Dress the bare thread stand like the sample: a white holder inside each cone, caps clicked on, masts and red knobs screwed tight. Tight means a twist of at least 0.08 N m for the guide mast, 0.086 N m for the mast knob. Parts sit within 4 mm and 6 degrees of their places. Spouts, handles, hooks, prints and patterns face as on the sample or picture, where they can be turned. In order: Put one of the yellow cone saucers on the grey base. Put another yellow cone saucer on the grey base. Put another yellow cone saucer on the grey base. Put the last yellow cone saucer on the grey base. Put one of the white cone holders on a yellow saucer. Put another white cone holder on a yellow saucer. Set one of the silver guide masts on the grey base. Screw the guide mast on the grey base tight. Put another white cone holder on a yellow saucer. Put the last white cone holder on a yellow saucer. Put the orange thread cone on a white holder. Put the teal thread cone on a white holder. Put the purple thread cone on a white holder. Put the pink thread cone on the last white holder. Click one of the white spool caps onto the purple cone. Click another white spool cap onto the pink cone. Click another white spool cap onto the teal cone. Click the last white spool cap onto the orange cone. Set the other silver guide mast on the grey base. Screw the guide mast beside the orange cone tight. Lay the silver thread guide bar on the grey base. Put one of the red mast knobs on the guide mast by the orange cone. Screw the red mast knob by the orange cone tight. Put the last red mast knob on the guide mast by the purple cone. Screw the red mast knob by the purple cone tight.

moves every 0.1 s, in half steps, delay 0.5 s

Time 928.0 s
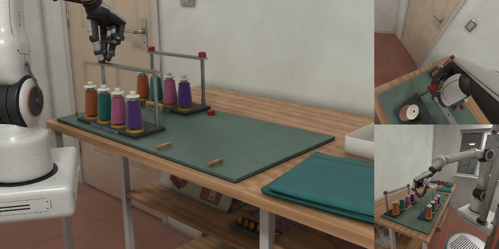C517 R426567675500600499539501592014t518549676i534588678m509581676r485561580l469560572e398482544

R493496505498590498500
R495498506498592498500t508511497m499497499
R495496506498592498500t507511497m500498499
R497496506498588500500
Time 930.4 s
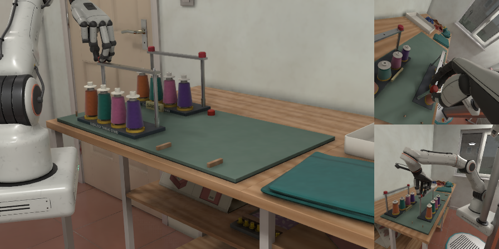C517 R425567676501600499565499424020t515547676i536588679m508588677r485561580l469560572e396508595

R498496496502416500500t502500500r500500503l501499506
R498496496502412500500r500500503l501498504
R500496496502410500500r500500503l500500502
R500498496504406500500r500500503l501500502
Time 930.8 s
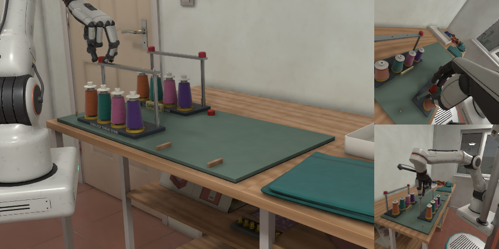C517 R425567676500600499589499454033t518540676i536595679m508594678r486558584l469557577e394499585

R500498498504404502500r500500503
R498496496504412502500r500500503l501500501
R500496496504428500500
R500496498504442500500
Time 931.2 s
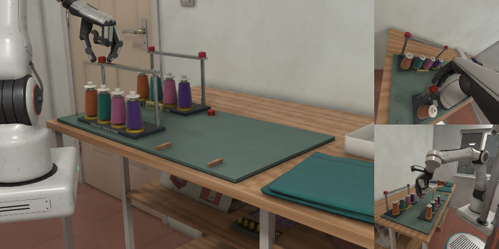C517 R425567676500600498599500516034t521539676i534594679m508594678r486557589l470555583e394488567

R500496498504446502500
R502496498504448502500
R502496498504452502500
R502498498502454502500
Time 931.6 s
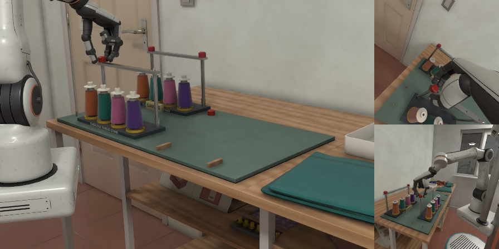C517 R425567675500600498568501573034t521539676i534594679m508594678r486557593l470556585e396483549

R502498498502454502500
R502498498502452502500
R502498500502450502500
R500498500502448502500
